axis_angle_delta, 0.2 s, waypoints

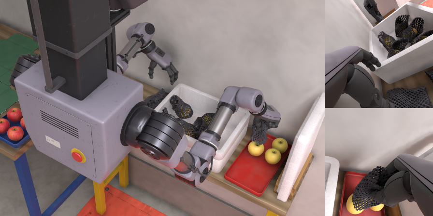R 591 -349 154, 0 0 -100, 85 -53 0, 3, tips 15 37 124, 21 55 125, 5 54 125, -11 40 65, -27 38 58. L 634 123 143, 2 -8 -100, -17 98 -8, 82, tips 15 2 124, 25 -95 125, 5 -95 125, -11 -40 66, -27 -38 59. Base. Camera -654 -622 1376, 63 36 -69, 52 -85 3

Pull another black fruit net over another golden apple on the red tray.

right position: 0.0 0.0 0.0; gripper: 0.1; thumb: 0.0 0.2 -0.1; index: 0.0 -0.1 0.0; middle: 0.0 0.0 0.0; ring: 0.0 0.0 -0.1; little: 0.0 0.0 -0.1
left position: 0.7 1.5 -1.4; rotation: 0.27 -0.74 -0.62 9.7; gripper: 8.2; thumb: 0.0 0.0 0.0; index: 0.0 0.0 0.0; middle: 0.0 0.1 0.0; ring: 0.0 0.0 -0.1; little: 0.0 0.0 0.0
